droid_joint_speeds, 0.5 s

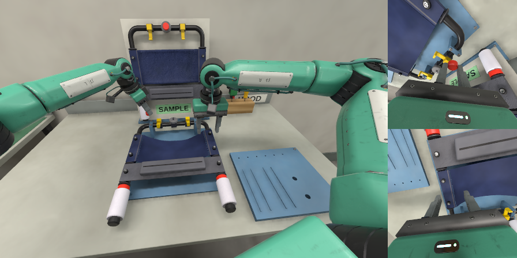R joints 115 52 -103 114 -74 89 -105, 518 -242 965, 1 0 -100, 26 97 0, 58. L joints 102 6 -99 54 -67 73 -30, 751 -53 957, 9 -33 -94, 97 25 0, 25. Torso joints 506. Base. Head -22 38. Camera 136 -33 1309, 73 -29 -62, -37 -93 0

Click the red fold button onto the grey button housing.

[0.00, 0.00, 0.00, 0.00, 0.00, 0.00, 0.00, 0.48, -0.02, -0.35, 0.01, -0.21, -0.03, -0.03, 0.15, 1.00, 0.000, 0.000, 0.000, 0.000, 0.00, 0.00]
